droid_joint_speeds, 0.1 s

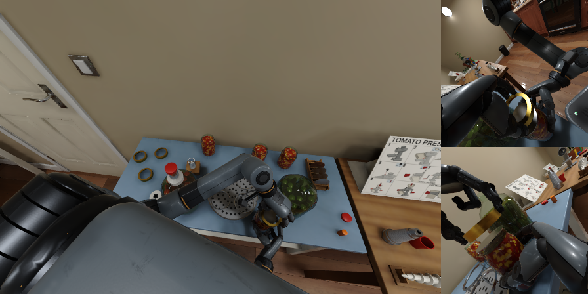R joints 18 33 -108 78 -64 -92 -138, 333 -71 57, 78 59 -21, 60 -80 -1, 71, tips 16 0 124, 27 87 125, 6 88 125, -13 40 60. L joints 6 13 -34 104 -134 82 121, 332 -74 160, 0 0 -100, 13 99 0, 65, tips 17 -6 124, 27 -88 125, 6 -87 124, -13 -42 57. Torso joints 782. Base. Head 25 53. Camera 117 31 769, 55 25 -80, 42 -91 0

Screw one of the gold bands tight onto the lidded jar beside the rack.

[0.00, 0.00, 0.00, 0.00, 0.00, 0.00, 0.00, 0.41, 0.000, 0.000, 0.000, 0.000, 0.000, 0.000, 0.000, 0.000, 0.000, 0.000, 0.010, -0.019, 0.00, 0.00, 0.00, 0.00, 0.00, 0.00, 0.00, 0.48, 0.000, 0.000, 0.000, 0.000, 0.000, 0.000, 0.000, 0.000, 0.000, 0.000, 0.000, 0.000, 0.000, 0.000, 0.000, 0.00, 0.00, 0.00]
